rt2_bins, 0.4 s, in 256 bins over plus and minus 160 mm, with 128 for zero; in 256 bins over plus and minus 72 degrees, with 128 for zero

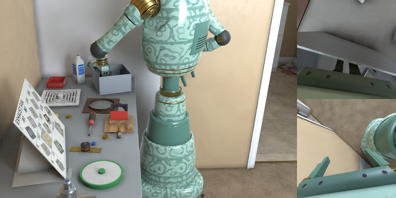R 12 -276 799, -29 -20 -94, -1 98 -21, 110. L 411 115 818, 1 -1 -100, 85 -52 1, 16. Base. Camera -839 1593 1579, 48 -77 -41, -85 -53 2

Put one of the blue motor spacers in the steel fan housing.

0 128 128 128 128 128 128 0 128 129 119 128 128 128 236 128 128 128
